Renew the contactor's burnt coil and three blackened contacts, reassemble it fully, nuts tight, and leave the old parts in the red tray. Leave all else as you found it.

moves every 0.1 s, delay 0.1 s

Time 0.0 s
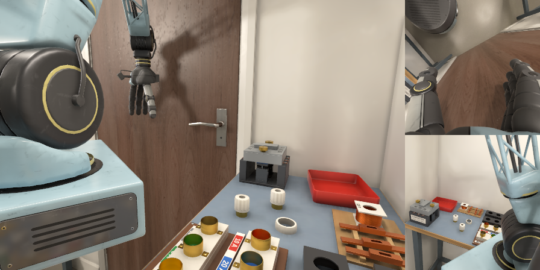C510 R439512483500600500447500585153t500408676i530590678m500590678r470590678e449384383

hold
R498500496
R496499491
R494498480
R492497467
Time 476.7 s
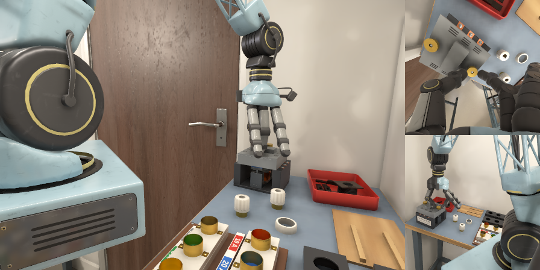C510 R537530405500600497502497400022t500476675i530619662m500522678r470612667e463381369

R501496500r500501499
R501490500t500499500
R500484500500493500500t500495500i500501499m500505500
R500481501500482500500t500491500i500503497m500508500r500514489
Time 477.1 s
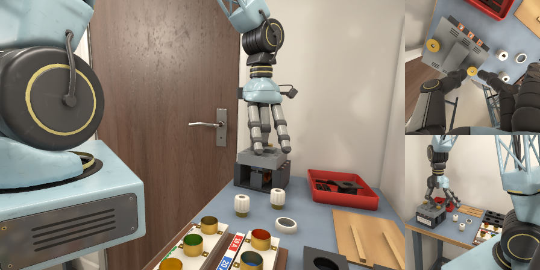C510 R538526405500600497506497400024t500475675i530619662m500522678r470609670e461380366

R501486503500472500500t500488501i500504496m500511500
R502494503500465500500t500487501m500512500r500512490
R503500503500461500500t500487501m500512500r500505496
R503501503500461500500t500487500i500503497m500512500r500505496
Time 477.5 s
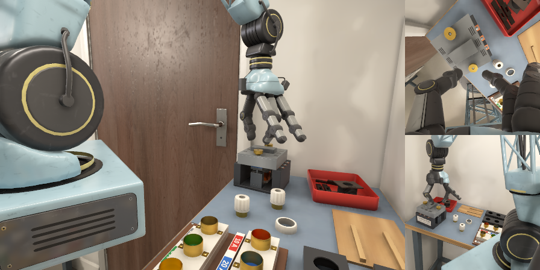C510 R538523406502600498553497415051t500462676i530619662m500536678r470620661e461378362

R502501504500461500500t500487500m500512500
R502501504500460500500t500487500i500503497m500512500
R502501503500460500500t500487500i500504497m500512500
R503501503500461500500t500488500m500512500
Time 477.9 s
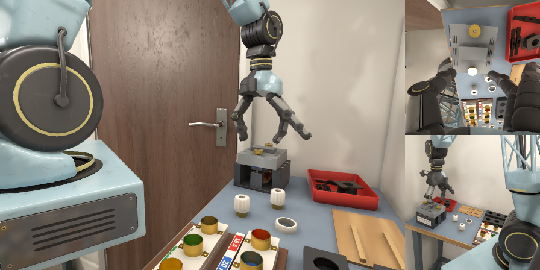C510 R539523408503600499591497459080t500447676i530617664m500550678r470625657e463379361

R503500503500461500500t500488500m500512500
R502500504500461500500t500488500i500505496m500512500
R502501503500461500500t500487500i500505496m500511500
R502501503500461501500t500488500i500504496m500511500
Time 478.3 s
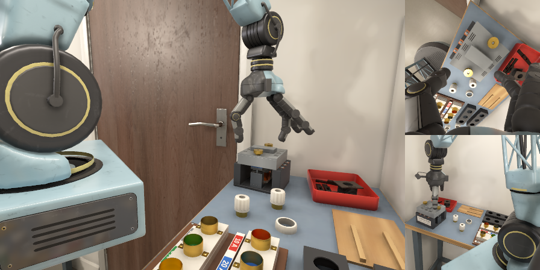C510 R540524410503600500597497524111t500432676i530623659m500566678r470625657e465379360

R503501503500461501500t500493500m500507500
R503501503500461500500i500503497
R502501503500461500500
R502501504500461500500
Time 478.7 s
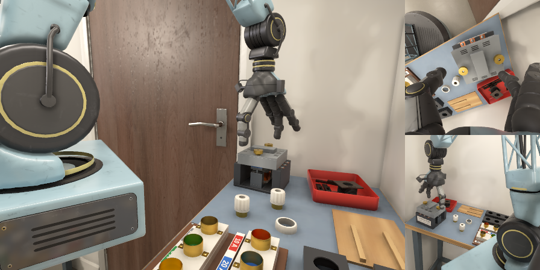C510 R541524411502600502573497568120t500428676i530622660m500571678r470625657e468379358

R503501504500460500500
R503501503500460501500
R502501503500461501500
R502501504500461500500
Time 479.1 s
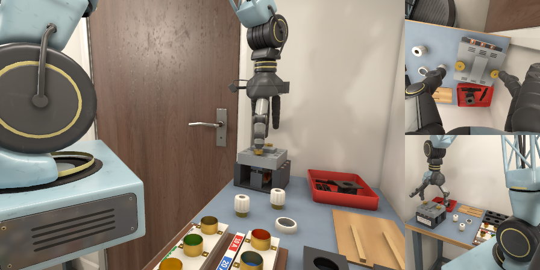C510 R542525413500600502522498598121t500427676i530622659m500571678r470625657e472380358

R502500504500461500500
R503500503500461500500
R503501503500461500500
R503501504500461500500
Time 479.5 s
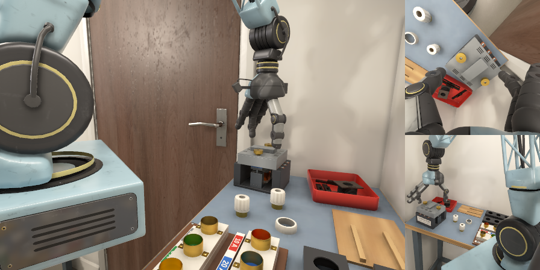C510 R543525414499600502464498593121t500427676i530623659m500571678r470625657e475381357

R503501504500462500500
R503501503500463500500
R501501502500470500500
R501500502500480500500
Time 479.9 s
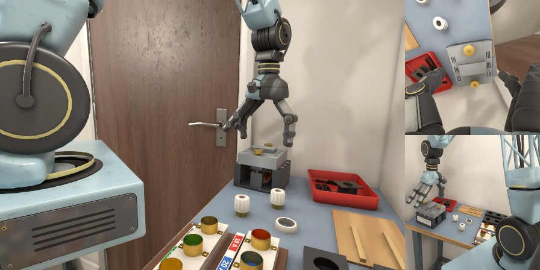C510 R544525415498600501422498562121t500427676i530623659m500571678r470625657e479382356

R501500502500489500500
hold
hold
hold
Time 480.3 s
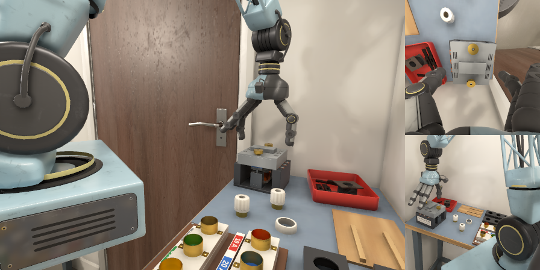C510 R545525416498600501416498554121t500427676i530623659m500571678r470625657e480382356

hold
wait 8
R500507499
R500514499
R500521500
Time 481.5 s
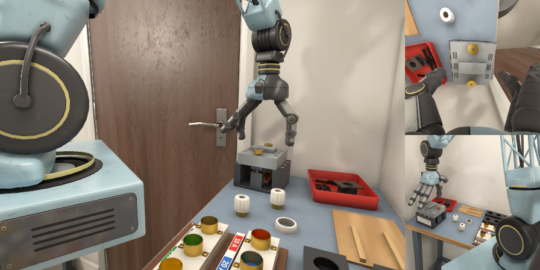C510 R545528416498600501416498554121t500427676i530623659m500571678r470625657e481383356

R499522500
R499519499
R500513499
R500506500
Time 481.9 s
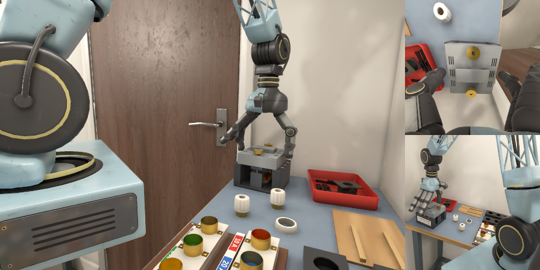C510 R544536416498600501416498554121t500427676i530623659m500571678r470625657e486385359

hold
hold
Rt500502500i500502498m500499500
R500500500t500505500m500496500
hold
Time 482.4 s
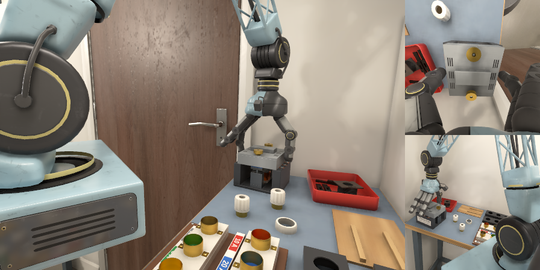C510 R544537416498600501416498554118t500429676i530622660m500570678r470625657e486385359

Rm500496500
Rm500496500
Rt500502500m500496500
Rm500496500
Rt500499500m500499500
Rt500504501i500501499m500491501r500497503
Rt500510501i500498502m500482501r500493506
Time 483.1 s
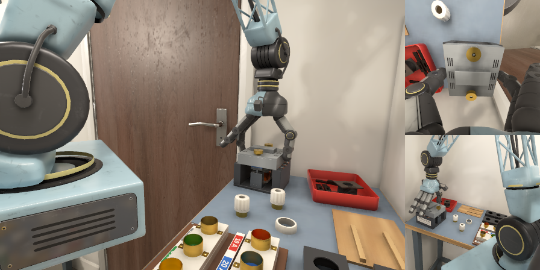C510 R544537416498600501416498554110t500432676i530621661m500565678r470624658e486385359

Rt500514501i500494505m500477500r500493506
Ri500492506r500492506
Rt500515500i500492506m500477499r500492506
Ri500493505r500492506
